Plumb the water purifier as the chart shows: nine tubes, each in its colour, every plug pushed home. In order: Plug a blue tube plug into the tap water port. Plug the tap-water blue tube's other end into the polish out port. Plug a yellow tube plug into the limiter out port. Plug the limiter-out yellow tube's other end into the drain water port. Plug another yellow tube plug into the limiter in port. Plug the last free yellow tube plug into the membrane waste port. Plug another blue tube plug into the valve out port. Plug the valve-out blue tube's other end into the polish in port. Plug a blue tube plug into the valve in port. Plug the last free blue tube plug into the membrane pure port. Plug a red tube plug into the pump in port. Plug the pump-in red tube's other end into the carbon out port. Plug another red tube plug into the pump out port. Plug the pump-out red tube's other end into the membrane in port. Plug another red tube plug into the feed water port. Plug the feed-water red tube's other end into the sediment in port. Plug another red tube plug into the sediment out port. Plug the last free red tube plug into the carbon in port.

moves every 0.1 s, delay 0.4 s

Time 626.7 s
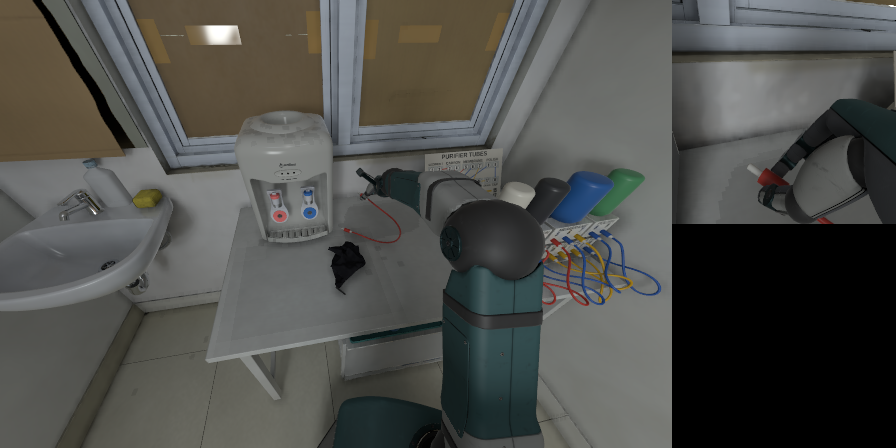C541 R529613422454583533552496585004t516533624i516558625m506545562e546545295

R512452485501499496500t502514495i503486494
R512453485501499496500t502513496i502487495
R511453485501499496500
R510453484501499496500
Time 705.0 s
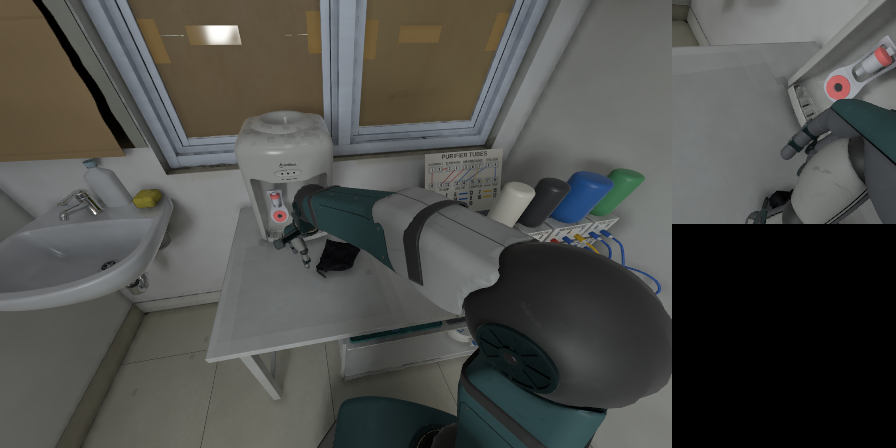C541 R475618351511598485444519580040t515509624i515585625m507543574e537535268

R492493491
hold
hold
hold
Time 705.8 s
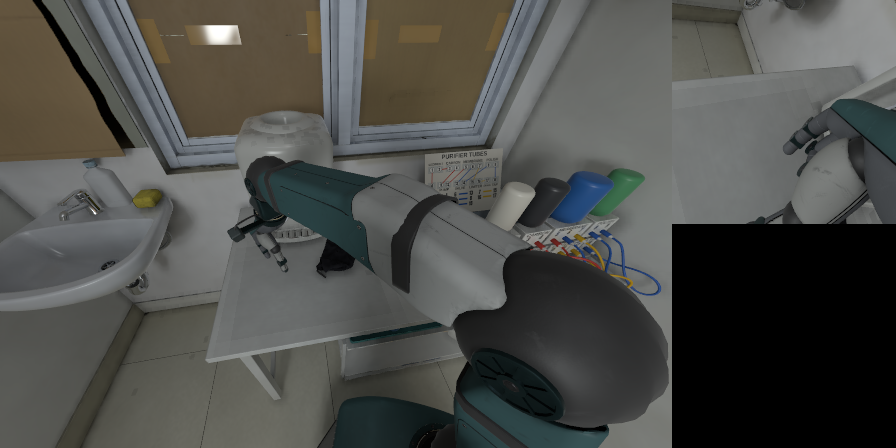C541 R464604337522595477436532570051t515502624i515591625m507543574e534535267

hold
hold
hold
hold
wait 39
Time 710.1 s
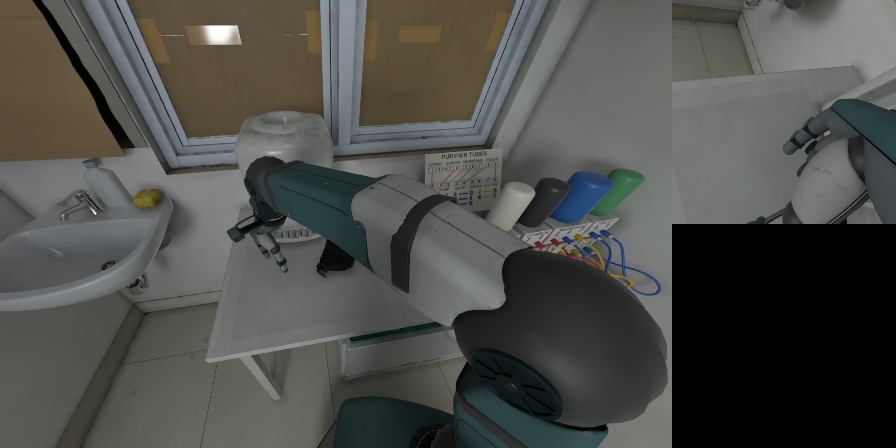C541 R464604337522595477436532570051t515502624i515591625m507543574e534535267

hold
hold
hold
hold
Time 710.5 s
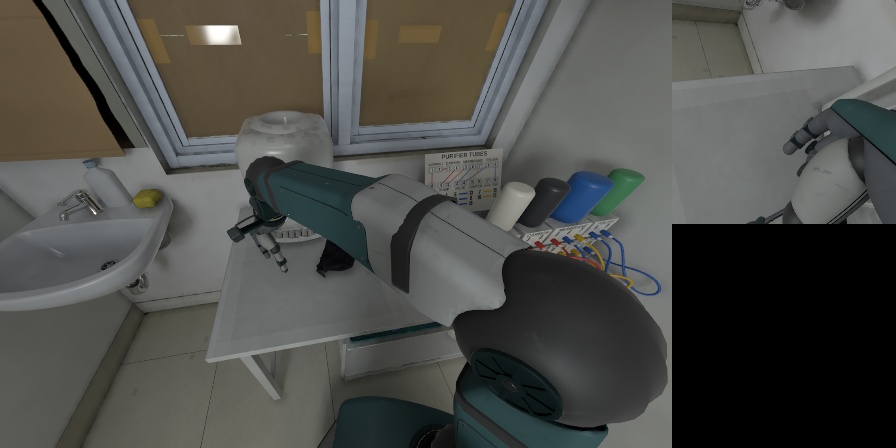C541 R464604337522595477436532570051t515502624i515591625m507543574e534535267

hold
hold
hold
hold
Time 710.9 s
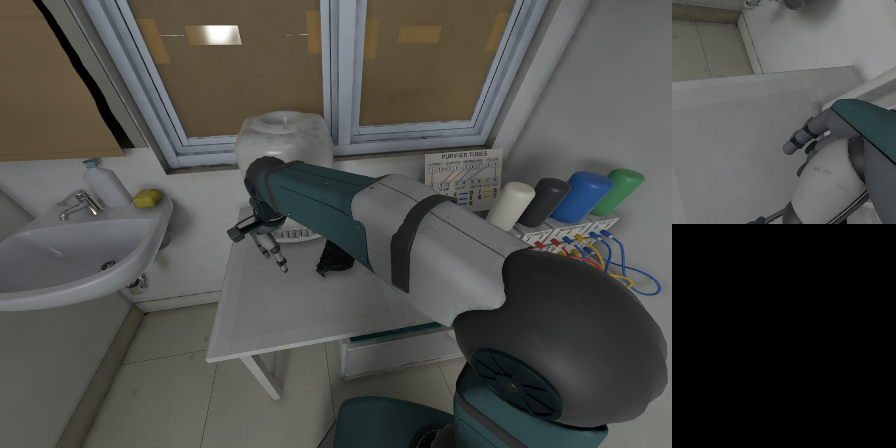C541 R464604337522595477436532570051t515502624i515591625m507543574e534535267

hold
hold
hold
hold
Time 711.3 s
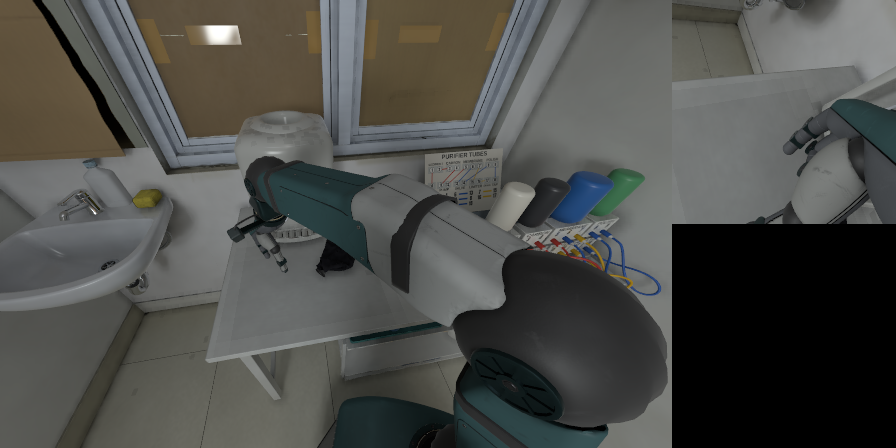C541 R464604337522595477436532570051t515502624i515591625m507543574e534535267

hold
hold
hold
hold
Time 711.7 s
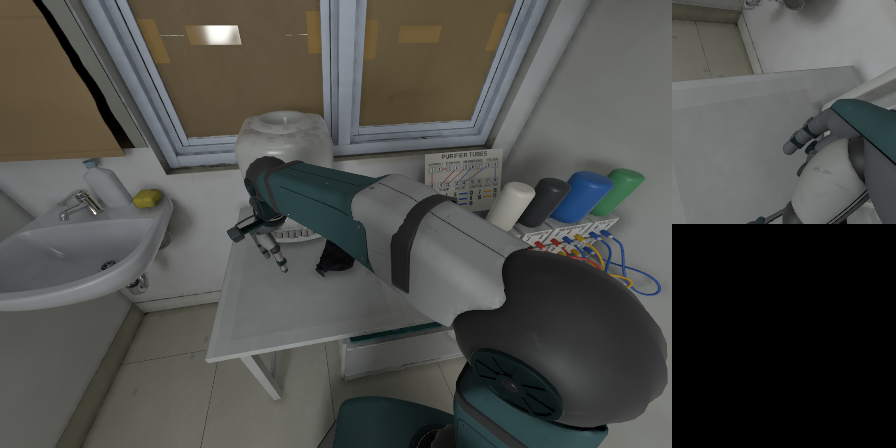C541 R464604337522595477436532570051t515502624i515591625m507543574e534535267

hold
hold
hold
hold
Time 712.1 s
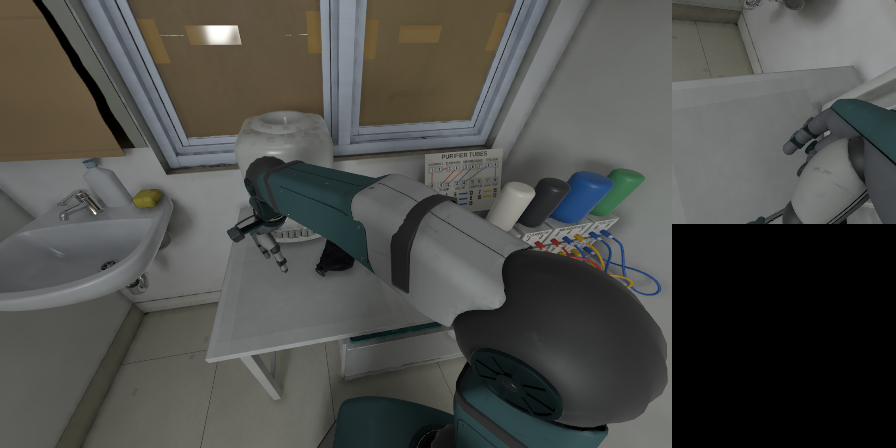C541 R464604337522595477436532570051t515502624i515591625m507543574e534535267

done
